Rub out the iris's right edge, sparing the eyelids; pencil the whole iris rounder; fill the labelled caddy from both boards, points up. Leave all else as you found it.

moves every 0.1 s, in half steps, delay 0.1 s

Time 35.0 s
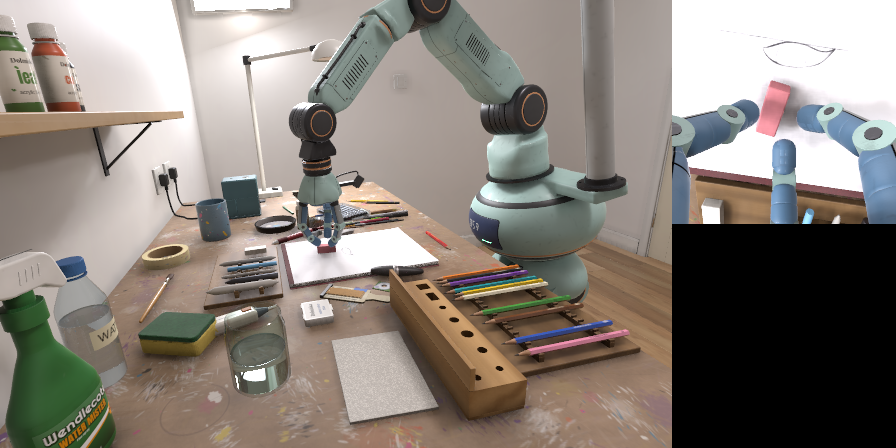C518 R488570446501600508481508402027t500472647i517510648m485509647e546453472

R504506500500484500500
R505510502500474500500
R505512502500468500500
R503518501500478500500
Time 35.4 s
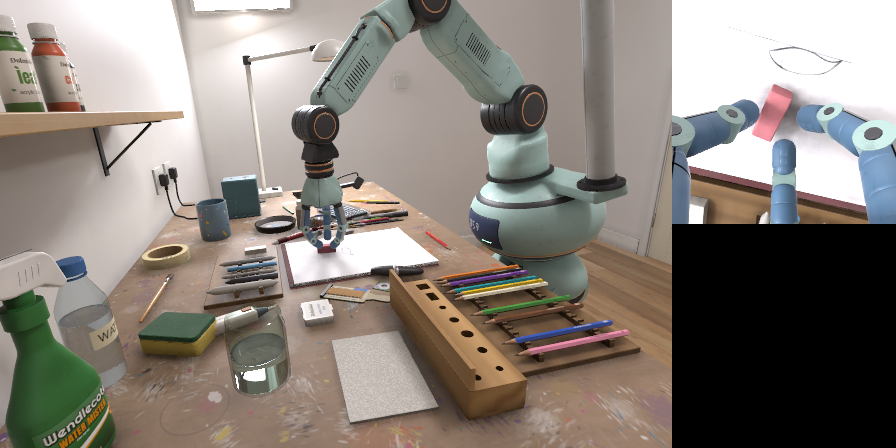C518 R489572446500600509496509400027t500472647i517510648m485509647e546453472

R501520502500492500500
R501512502
hold
hold
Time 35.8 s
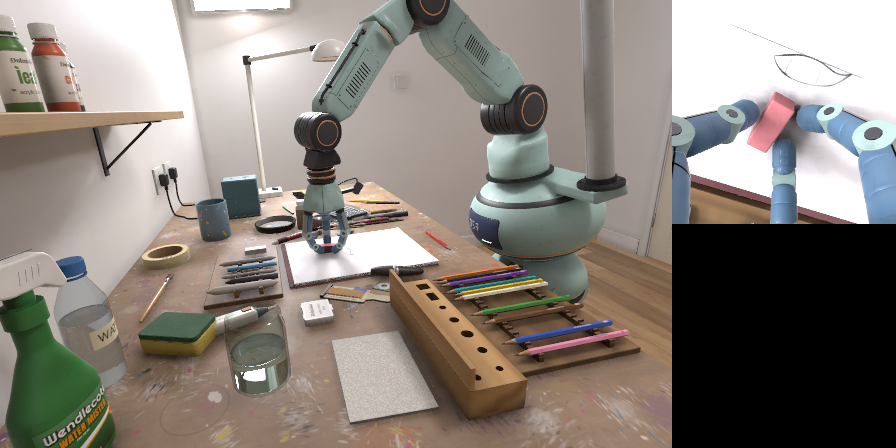C518 R489575446499600509503509400027t500472647i517510648m485509647e546454471

hold
R500502500
R500504500
R500506500
hold
R500500500
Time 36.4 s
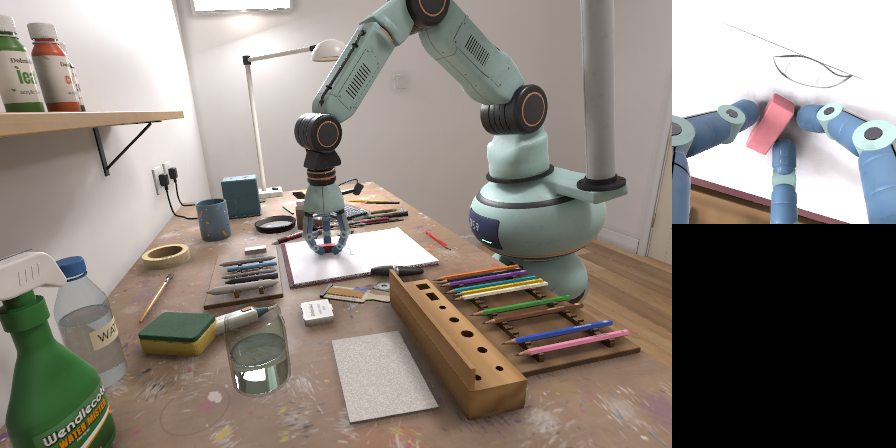C518 R489576446499600509503509400027t500472647i517509648m485509647e545455471

Ri501501500
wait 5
R500498500
hold
hold
hold
Rt500507502i493496499m504497500
Rt500508501
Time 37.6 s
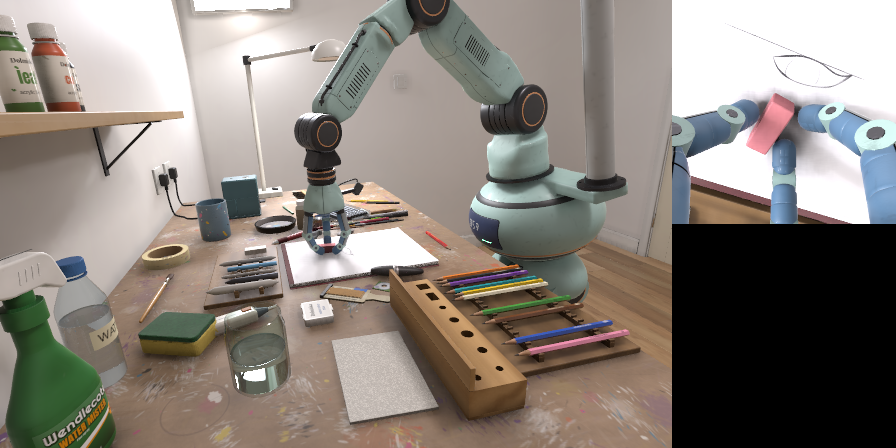C518 R489575446499600509503509400027t500472647i517510648m485509647e545454471

Rt500510500m504498500
Rt500513497i496497499m503498499
Rt500513497i495496498m505497498
Rt500514496i493493497m506495497
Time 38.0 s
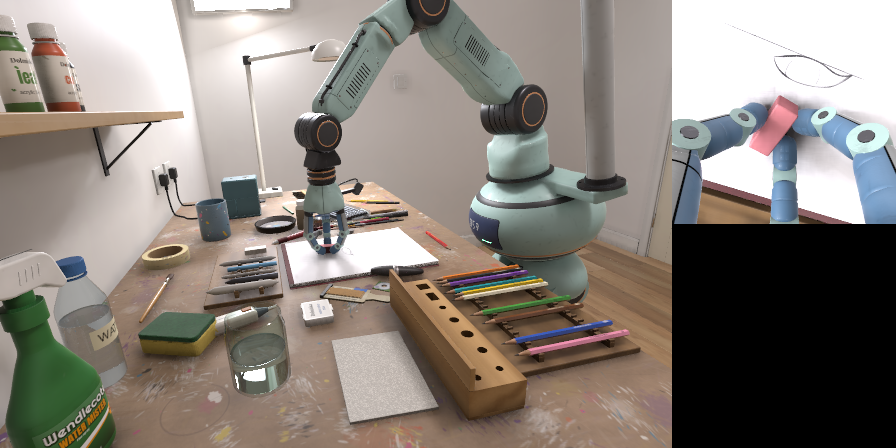C518 R489575446499600509503509400017t500479649i512508648m488508648e545454471

Rt500515495i494491497m506492496
Ri494489496m507489495
Ri493487495m507487495
hold
hold
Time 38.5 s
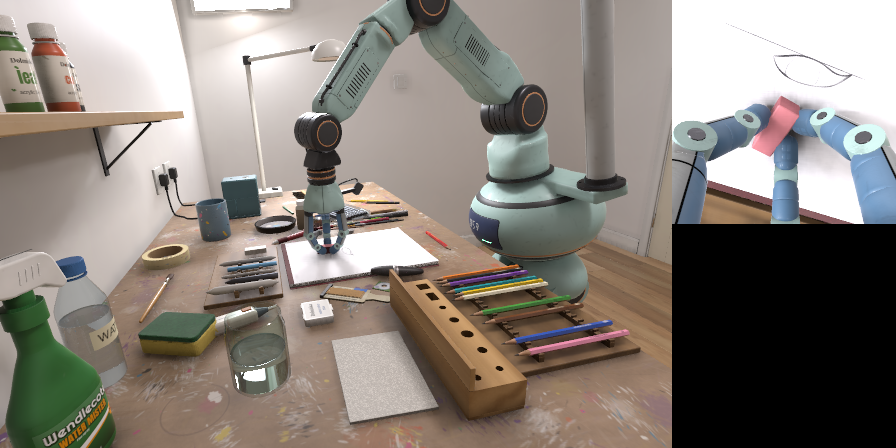C518 R489575446499600509503509400015t500481650i512508648m489508648e545454471

hold
R500492500501500502500
R503484501501502506500
R508484502499510519500
R511490503500516530500
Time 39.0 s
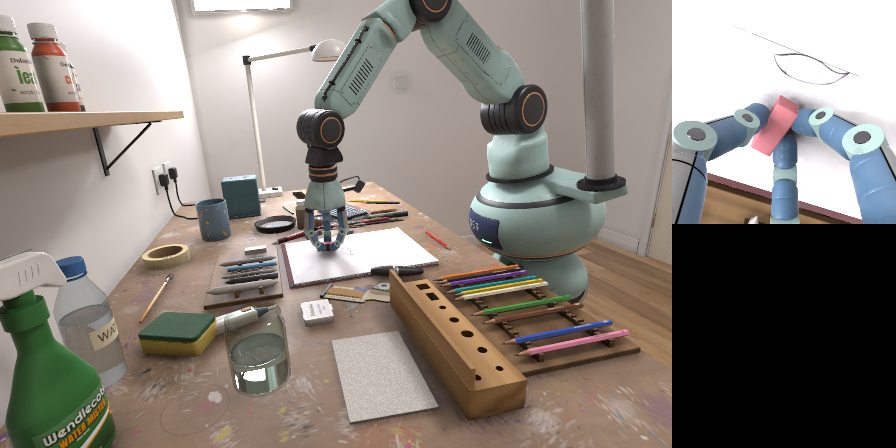C518 R490573446496599509501509400015t500480650i512507648m489507648e547453472

R514494504500518534500
R514496501499516532500
R512496501500512525500
R507498501500510516500
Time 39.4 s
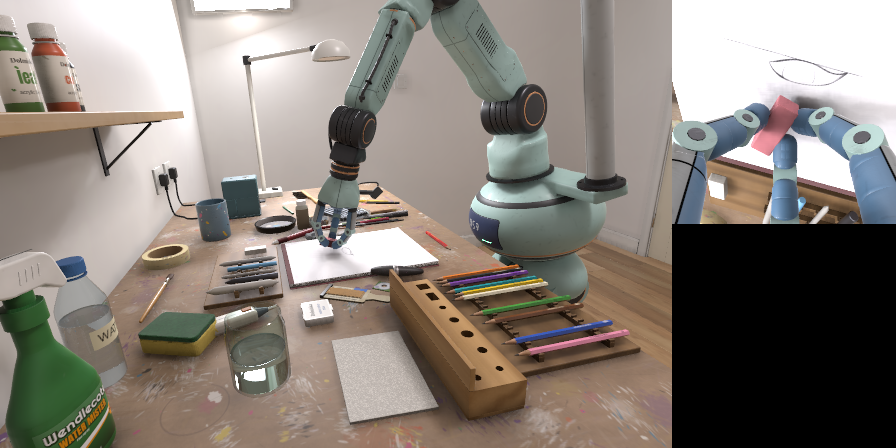C518 R492572447473596510487507401015t500480650i512507648m489507648e554446472

R503500501498506510500
hold
hold
hold
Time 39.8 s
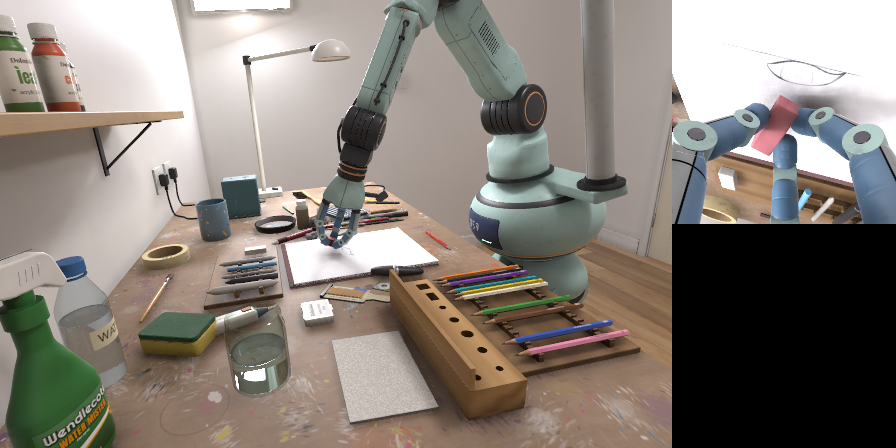C518 R492572447468594511483505402015t500480650i512507648m489507648e555444472

R509502504498498492500
R516506509495498487500
R514510509495498491500
R507512505497498495500
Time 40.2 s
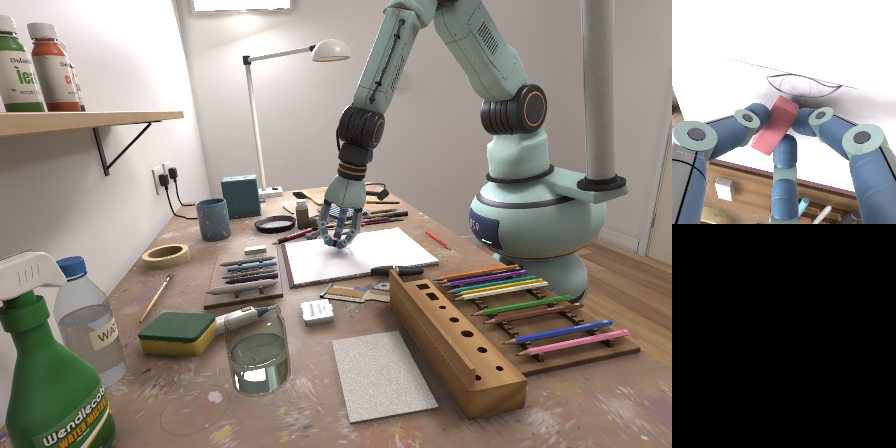C518 R494573448473596508484504401015t500480650i512507648m489507648e555444473

R498510501
R493504499
R500500500
R507500501
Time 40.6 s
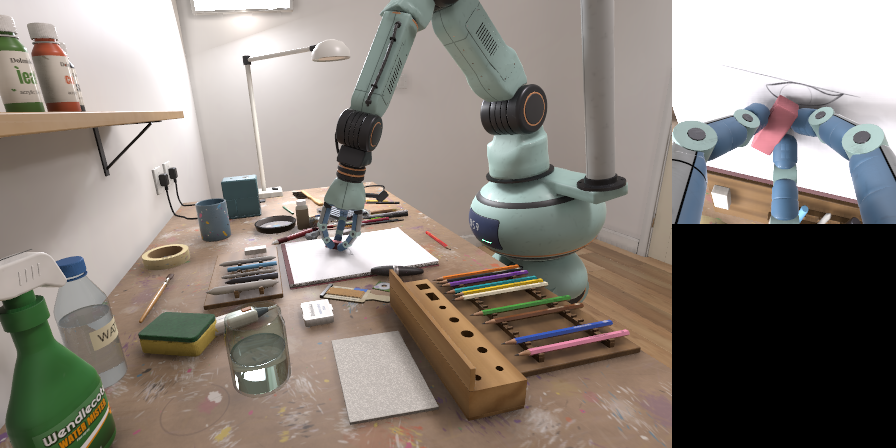C518 R494574448475596507485504401015t500480650i512507648m489507648e554445473

R511502499
R509502495
hold
R504502498
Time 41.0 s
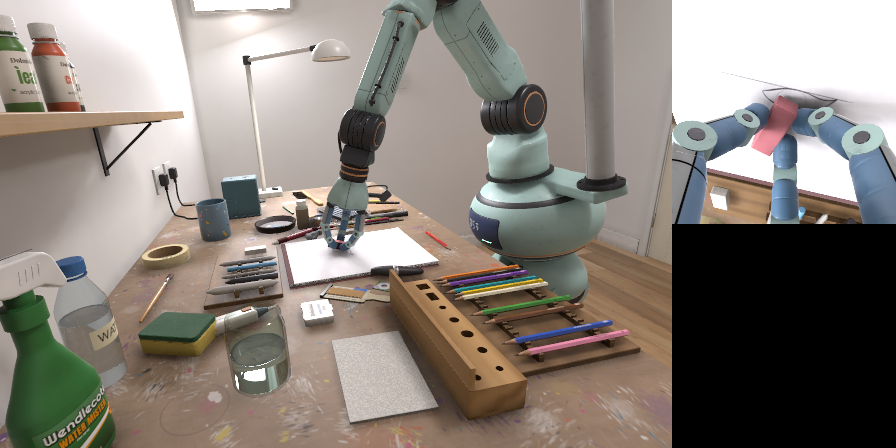C518 R496574448474596507485504401015t500480650i512507648m489507648e555444473

hold
hold
R496500505500502496500
R489500508500502491500
